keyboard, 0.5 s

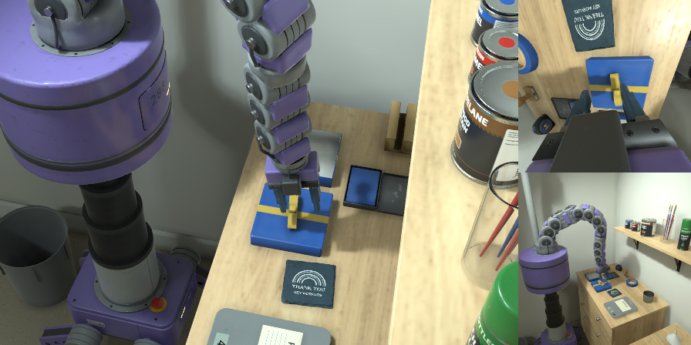R 79 1106 879, 18 98 -2, -98 18 9, 56. Camera 1212, 0 76 66, 100 0 0

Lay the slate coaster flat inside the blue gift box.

> d22 r3 s60 k2 e1 l20 z19
